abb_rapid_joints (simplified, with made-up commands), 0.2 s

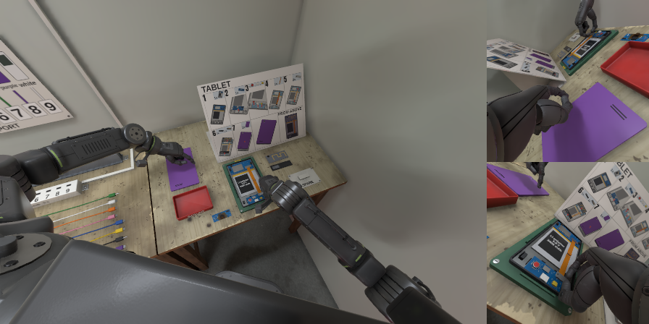R joints 21 20 -56 105 9 -65 31, 438 14 18, 4 2 -100, 86 50 4, 0, tips 14 30 90, 15 48 91, 6 38 53, -9 36 47, -18 35 42. L joints 45 68 -71 84 113 -42 -63, 475 351 40, -2 -2 -100, -56 83 0, 0, tips 27 -65 80, 24 -92 102, 4 -34 54, -8 -32 50, -19 -31 46. Torso joints 781. Base. Head 13 54. Camera 124 18 641, 57 13 -81, 22 -97 0
T_ROB_R: MoveAbsJ [20.5,20.1,-56.2,105.2,8.8,-64.5,31.4], v10, fine, tool0;
T_ROB_R: g_MoveTo 0.5;
T_ROB_R: Set_thumb [14.1,29.9,90.1];
T_ROB_R: Set_index [15.4,48.0,91.4];
T_ROB_R: Set_middle [5.6,38.0,52.5];
T_ROB_R: Set_ring [-8.9,35.7,46.6];
T_ROB_R: Set_little [-18.2,35.1,42.3];
T_ROB_L: MoveAbsJ [44.6,68.2,-71.2,83.8,113.2,-41.8,-62.7], v10, fine, tool0;
T_ROB_L: g_MoveTo 0.0;
T_ROB_L: Set_thumb [27.2,-65.2,79.6];
T_ROB_L: Set_index [24.0,-92.5,102.1];
T_ROB_L: Set_middle [4.3,-34.2,53.6];
T_ROB_L: Set_ring [-8.4,-31.9,49.7];
T_ROB_L: Set_little [-18.5,-31.1,46.4];
Set_torso [781.0];
Set_base [0.0,0.0,0.0];
Set_head [12.9,54.4];

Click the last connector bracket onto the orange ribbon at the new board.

T_ROB_R: g_MoveTo 4.2;
T_ROB_R: Set_thumb [14.2,27.6,90.2];
T_ROB_R: Set_index [14.9,51.1,91.4];
T_ROB_R: Set_middle [5.6,37.5,54.0];
T_ROB_R: Set_ring [-9.1,36.0,46.3];
T_ROB_R: Set_little [-18.0,35.1,43.3];
T_ROB_L: Set_thumb [27.1,-65.2,79.6];
T_ROB_L: Set_index [24.1,-91.7,101.7];
T_ROB_L: Set_middle [4.2,-34.2,53.5];
T_ROB_L: Set_ring [-8.4,-31.5,49.9];
T_ROB_L: Set_little [-18.4,-31.1,46.3];
Set_base [0.1,0.0,0.0];
